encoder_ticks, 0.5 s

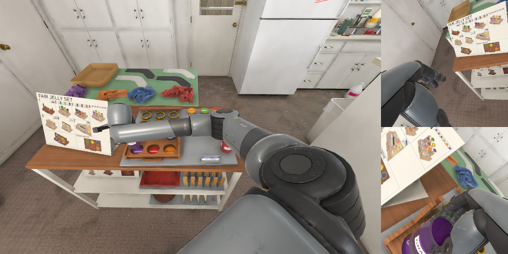R joints 55 35 -63 92 28 -80 80, 656 -67 176, -1 0 -100, 97 -23 0, 52, tips 18 12 124, 27 80 125, 6 81 125, -14 43 57. L joints -3 65 43 133 77 -103 25, 417 420 444, 0 0 -100, -100 0 0, 96, tips 17 13 122, 29 -106 123, 6 -107 125, -18 -107 121. Torso joints 736. Base. Head -35 46. Camera 117 -46 692, 57 -40 -72, -57 -82 0
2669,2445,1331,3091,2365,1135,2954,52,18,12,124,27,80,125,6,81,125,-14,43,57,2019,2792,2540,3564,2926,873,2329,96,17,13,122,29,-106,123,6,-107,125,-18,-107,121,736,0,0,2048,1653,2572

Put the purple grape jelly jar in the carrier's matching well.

2649,2420,1310,3044,2334,1169,2965,38,19,34,121,26,69,123,6,71,122,-13,43,57,2018,2790,2542,3564,2927,872,2328,96,17,13,122,29,-106,123,6,-107,125,-18,-107,121,736,0,0,2048,1654,2572
